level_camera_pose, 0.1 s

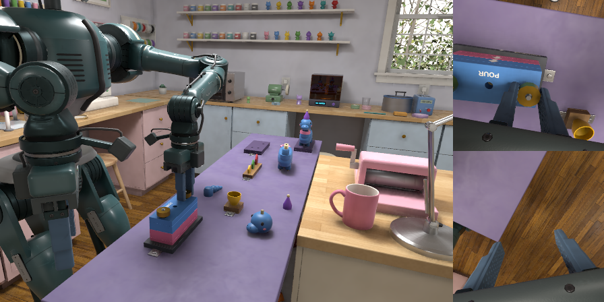R -212 252 382, 0 100 -1, 39 -1 -92, 70. L -92 330 726, 1 100 0, 42 0 91, 27. Base. Camera 1212, 1 29 96, 100 -3 0
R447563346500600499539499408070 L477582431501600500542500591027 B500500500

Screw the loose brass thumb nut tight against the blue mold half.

L477582431501600500541500591042
